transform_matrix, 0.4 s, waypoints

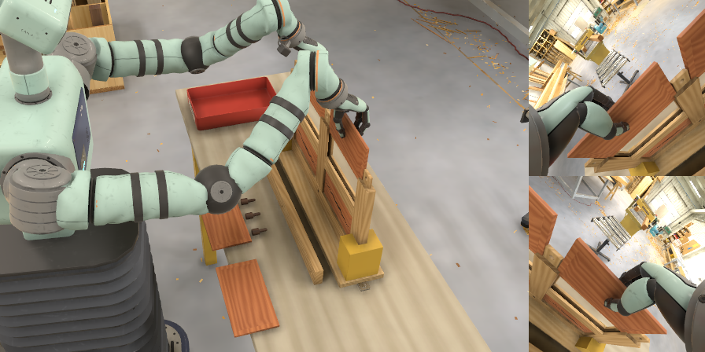R 648 -38 319, -1 0 -100, 99 14 -1, 9, tips 13 28 104, 18 49 105, 3 49 105. L 615 185 320, 0 0 -100, -99 -13 0, 9, tips 13 -28 104, 17 -50 105, 3 -50 105. Base. Camera 335 -989 1075, 10 74 -67, 99 -14 0
right matrix: -0.142 0.990 -0.007 0.648 0.990 0.142 0.004 -0.038 0.004 -0.006 -1.000 0.319; gripper: 0.009; thumb: 0.013 0.028 0.104; index: 0.018 0.049 0.105; middle: 0.003 0.049 0.105
left matrix: 0.134 -0.991 -0.001 0.615 -0.991 -0.134 -0.001 0.185 0.001 0.001 -1.000 0.320; gripper: 0.009; thumb: 0.013 -0.028 0.104; index: 0.017 -0.050 0.105; middle: 0.003 -0.050 0.105
base: 0.000 0.000 0.000

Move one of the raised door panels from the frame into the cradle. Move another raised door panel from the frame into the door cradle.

right matrix: -0.143 0.989 -0.031 0.626 0.990 0.142 -0.007 -0.053 -0.002 -0.031 -1.000 0.363; gripper: 0.000; thumb: 0.015 0.043 0.099; index: 0.017 0.039 0.101; middle: 0.004 0.042 0.102
left matrix: 0.134 -0.990 -0.029 0.591 -0.991 -0.134 -0.007 0.194 0.003 0.029 -1.000 0.364; gripper: 0.000; thumb: 0.014 -0.044 0.098; index: 0.017 -0.039 0.101; middle: 0.004 -0.043 0.102
